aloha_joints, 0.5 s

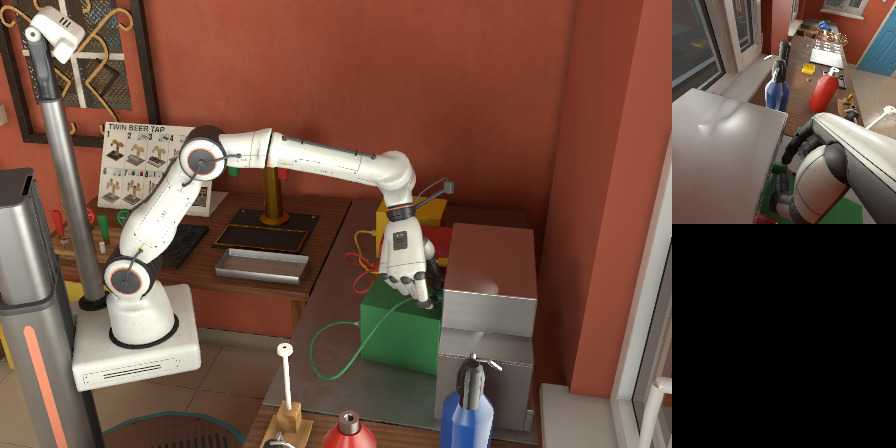R joints 16 29 74 -55 81 103, 710 -298 204, 44 -3 -90, -53 -82 -23, 9, tips 24 45 154, 26 86 157, 9 64 90, -14 61 80, -31 59 72. Torso joints 409. Base. Camera 179 -1450 1072, 23 85 -48, 96 -27 -2
[0.278, 0.506, 1.298, -0.955, 1.411, 1.805, 0.06, 0.024, 0.045, 0.154, 0.026, 0.086, 0.157, 0.009, 0.064, 0.090, -0.014, 0.061, 0.080, -0.031, 0.059, 0.072, 0.409, 0.000, 0.000, 0.000]

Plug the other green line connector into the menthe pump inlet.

[0.271, 0.438, 1.359, -0.961, 1.428, 1.800, 0.12, 0.024, 0.039, 0.154, 0.024, 0.094, 0.156, 0.008, 0.062, 0.105, -0.014, 0.056, 0.091, -0.031, 0.056, 0.083, 0.409, 0.000, 0.000, 0.000]
